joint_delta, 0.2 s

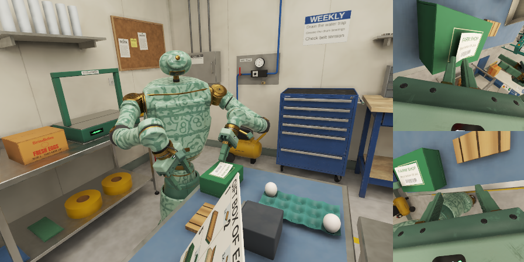R joints 82 17 -48 56 123 -125 -142, 619 -119 117, -9 41 -91, 61 -69 -38, 66. L joints 54 40 -46 124 82 -87 -52, 497 84 99, 41 -54 -73, 45 -58 68, 12. Torso joints 277. Base. Camera 1261 -248 501, -91 27 -31, 30 95 -6

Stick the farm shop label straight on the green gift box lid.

R499499500498498501498500 L493518519521520489504500 B500500500
